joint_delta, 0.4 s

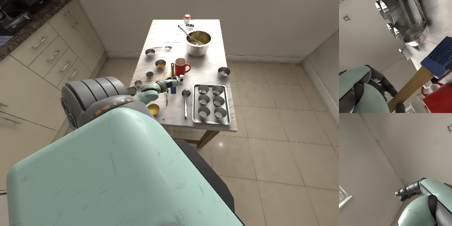R joints 121 51 -76 111 -152 79 -34, 496 54 1395, 50 83 -25, 85 -53 -8, 81, tips 13 -10 103, 18 89 104, 3 90 105. L joints -27 24 11 124 18 -20 -59, 368 438 928, 68 69 -26, -72 70 -2, 5, tips 15 -26 90, 15 -51 92, 5 -37 54. Torso joints 306. Head 52 60. Camera 65 53 1415, 25 39 -89, 78 -62 -5

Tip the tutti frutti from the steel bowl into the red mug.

L519633529436570545535495t500496499i501503499m500500500 E500500
